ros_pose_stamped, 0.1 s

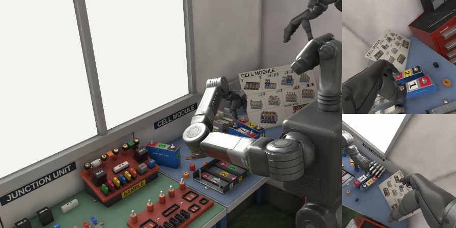R 321 -389 1328, 0 0 -100, 100 0 0, 96, tips 15 -12 123, 21 106 124, 4 106 125, -13 107 122, -28 104 102. L 467 -183 1034, 1 -18 -98, -5 98 -18, 30, tips 15 -16 124, 15 -78 126, 6 -43 75, -10 -41 66, -22 -39 60. Base. Camera -412 1020 1724, 68 -61 -41, -69 -72 -8
right_pose: {position: {x: 0.3210, y: -0.3891, z: 1.3277}, orientation: {x: 0.707, y: 0.707, z: 0.000, w: 0.000}}
right_gripper: {position: 0.0960}
right_thumb: {thumb_x: 0.0149, thumb_y: -0.0120, thumb_z: 0.1231}
right_index: {index_x: 0.0211, index_y: 0.1056, index_z: 0.1242}
right_middle: {middle_x: 0.0039, middle_y: 0.1063, middle_z: 0.1253}
right_ring: {ring_x: -0.0126, ring_y: 0.1067, ring_z: 0.1216}
right_little: {little_x: -0.0282, little_y: 0.1044, little_z: 0.1022}
left_pose: {position: {x: 0.4674, y: -0.1830, z: 1.0340}, orientation: {x: -0.024, y: 0.996, z: -0.091, w: 0.001}}
left_gripper: {position: 0.0297}
left_thumb: {thumb_x: 0.0153, thumb_y: -0.0159, thumb_z: 0.1243}
left_index: {index_x: 0.0149, index_y: -0.0779, index_z: 0.1255}
left_middle: {middle_x: 0.0061, middle_y: -0.0434, middle_z: 0.0745}
left_ring: {ring_x: -0.0097, ring_y: -0.0406, ring_z: 0.0662}
left_little: {little_x: -0.0215, little_y: -0.0391, little_z: 0.0596}
base: {forward: 0.0000, left: 0.0000, turn_left: 0.000}

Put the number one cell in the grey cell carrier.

right_pose: {position: {x: 0.3211, y: -0.3893, z: 1.3276}, orientation: {x: 0.707, y: 0.707, z: 0.001, w: 0.000}}
left_pose: {position: {x: 0.4643, y: -0.1954, z: 0.9989}, orientation: {x: 0.046, y: 0.994, z: -0.099, w: -0.006}}
left_gripper: {position: 0.0300}
left_thumb: {thumb_x: 0.0152, thumb_y: -0.0158, thumb_z: 0.1243}
left_index: {index_x: 0.0154, index_y: -0.0772, index_z: 0.1257}
left_middle: {middle_x: 0.0060, middle_y: -0.0434, middle_z: 0.0746}
left_ring: {ring_x: -0.0098, ring_y: -0.0409, ring_z: 0.0662}
left_little: {little_x: -0.0214, little_y: -0.0392, little_z: 0.0596}
base: {forward: -0.0001, left: 0.0000, turn_left: 0.000}
